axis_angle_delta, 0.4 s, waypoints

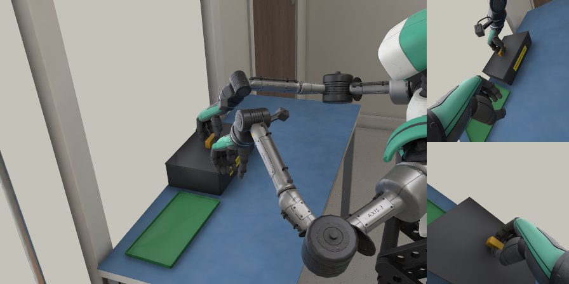R 706 -43 102, 0 3 -100, 100 3 0, 12, tips 15 34 124, 20 61 125, 4 61 124, -13 60 121, -28 59 109. L 529 181 161, 1 0 -100, -82 57 0, 23, tips 15 -28 125, 21 -65 125, 4 -66 126, -12 -66 121, -28 -68 109. Base. Camera 113 1160 849, 38 -78 -49, -92 -39 -8

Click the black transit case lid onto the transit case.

right position: 0.0 0.0 -0.4; rotation: -0.15 0.98 -0.13 0.8; gripper: 0.1; thumb: 0.4 2.9 -1.2; index: 0.0 -1.5 -0.5; middle: 0.1 -0.8 -0.3; ring: 0.0 -0.4 -0.1; little: 0.0 0.0 0.0
left position: 0.2 0.0 -0.1; rotation: -0.21 0.98 0.02 0.1; gripper: 2.3; thumb: 0.0 0.1 -0.1; index: 0.0 0.0 0.0; middle: 0.0 -0.1 -0.1; ring: 0.0 0.0 0.0; little: 0.0 0.0 0.0
base: 0.0 0.0 0.0
